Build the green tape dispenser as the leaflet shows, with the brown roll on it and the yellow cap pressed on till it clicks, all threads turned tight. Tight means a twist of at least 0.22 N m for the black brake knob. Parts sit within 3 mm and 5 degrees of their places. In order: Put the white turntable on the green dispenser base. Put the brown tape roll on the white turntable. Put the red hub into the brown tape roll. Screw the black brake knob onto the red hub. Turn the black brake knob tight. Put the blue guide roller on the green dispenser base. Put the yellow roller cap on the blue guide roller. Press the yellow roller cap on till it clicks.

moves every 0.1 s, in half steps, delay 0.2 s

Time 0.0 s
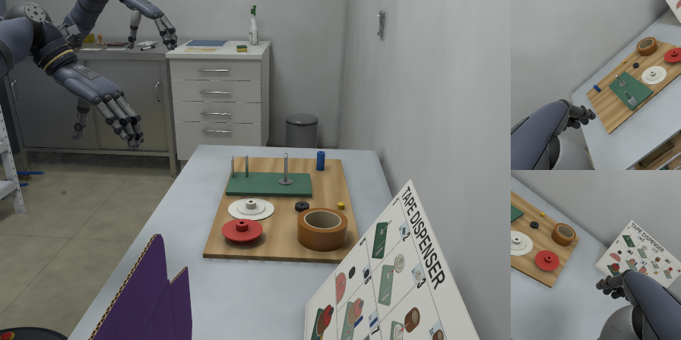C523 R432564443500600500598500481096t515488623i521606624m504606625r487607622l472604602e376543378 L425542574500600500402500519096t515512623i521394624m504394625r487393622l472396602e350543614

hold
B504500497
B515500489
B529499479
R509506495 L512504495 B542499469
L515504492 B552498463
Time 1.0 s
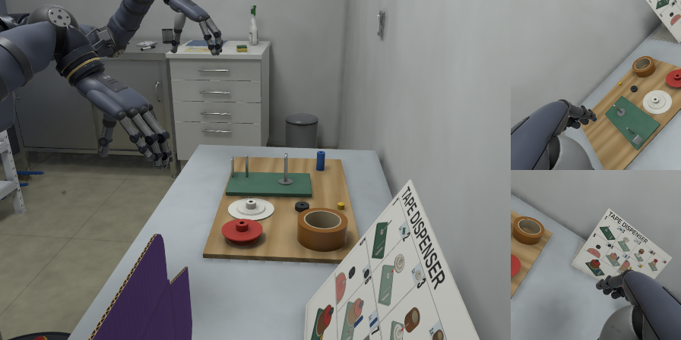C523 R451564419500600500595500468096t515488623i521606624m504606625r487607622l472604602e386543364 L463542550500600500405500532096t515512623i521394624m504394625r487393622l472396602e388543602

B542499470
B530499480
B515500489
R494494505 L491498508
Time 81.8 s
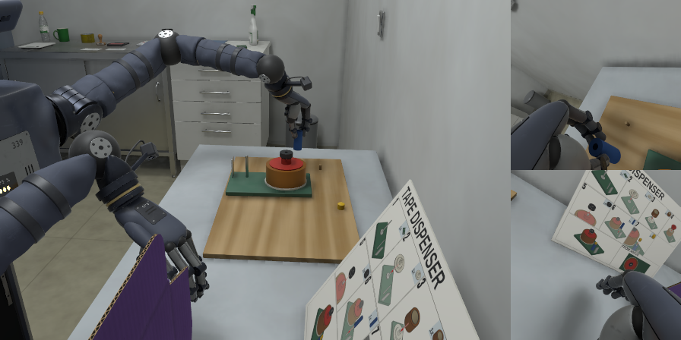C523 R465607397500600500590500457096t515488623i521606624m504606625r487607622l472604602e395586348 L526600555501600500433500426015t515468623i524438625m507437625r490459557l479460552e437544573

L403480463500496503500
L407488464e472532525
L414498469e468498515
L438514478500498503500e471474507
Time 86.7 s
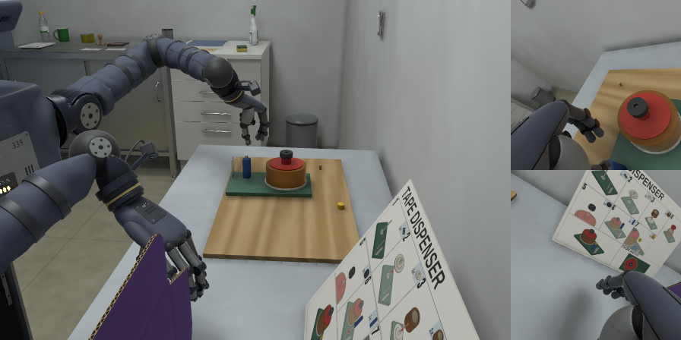C523 R465607397500600500590500457096t515488623i521606624m504606625r487607622l472604602e395586348 L499598537501600503432503427031t515476624i523430625m507430626r490460566l479461559e428547580

L586516443497522500500
L586522443497524500500
L584524444499524499500
L584526444499524499500
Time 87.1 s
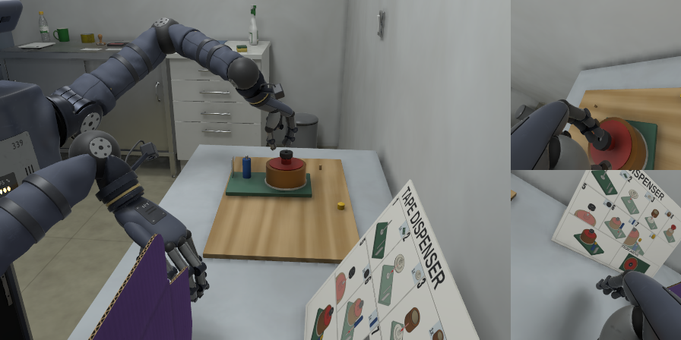C523 R465607397500600500590500457096t515488623i521606624m504606625r487607622l472604602e395586348 L517598524500600502421501438031t515476624i523430625m507430626r490460566l478461559e439535566

L586526446497522500500
L584530447497522500500
L581538450499520499500
L577548454499518499500
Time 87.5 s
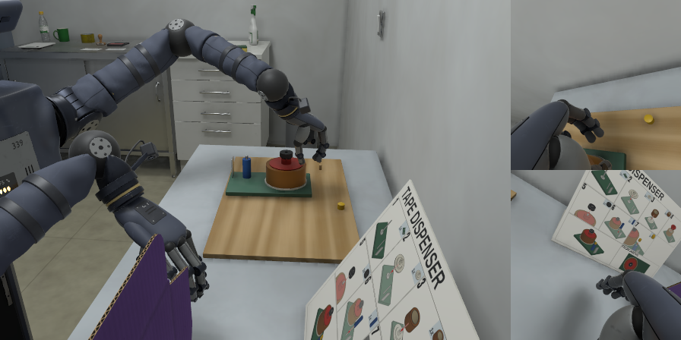C523 R465607397500600500590500457096t515488623i521606624m504606625r487607622l472604602e395586348 L535604512499600501412499453031t515476624i523430625m507430626r490460566l478461559e451534551

L563562463499516499500
L547568475500512497500
L526558487
L511542498
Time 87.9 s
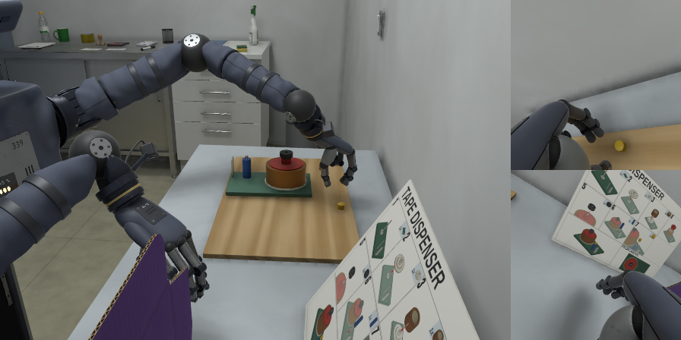C523 R465607397500600500590500457096t515488623i521606624m504606625r487607622l472604602e395586348 L549616502498600500406498465031t515476624i523430625m507430626r490460566l478461559e462541537

L503520503
L500506503499500499500
hold
hold
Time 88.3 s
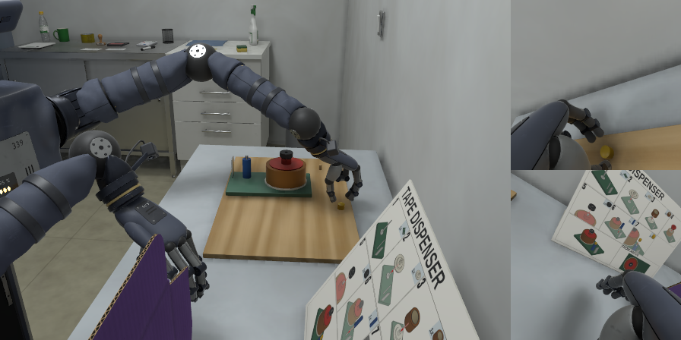C523 R465607397500600500590500457096t515488623i521606624m504606625r487607622l472604602e395586348 L552624500499600500406499466031t515476624i523430625m507430626r490460566l478461559e465547533

hold
Lm500501499
L501510504t500498500i500501500m500502499
L502520506t500493499i500504499m500504499r500499498l500500499
L504526504t500498500i500501500m500501500r500500499l501500500
L501524501t500493498i500504499m500504499r500500498l501500499
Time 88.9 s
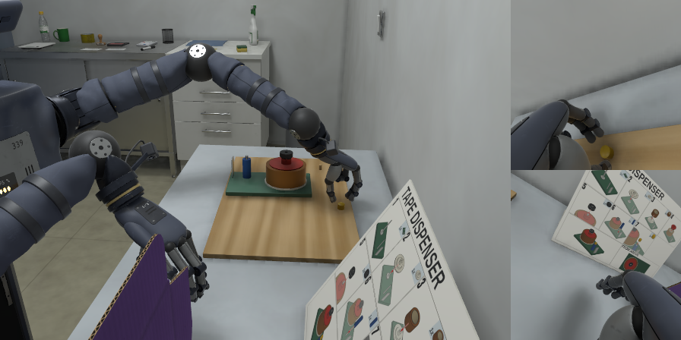C523 R465607397500600500590500457096t515488623i521606624m504606625r487607622l472604602e395586348 L552624501500600500406500466030t515476624i523430625m507431625r490460566l478461559e465547533

Lt500503501i500498501m500498501r500500501l500500501
L499504499l500500501
hold
hold
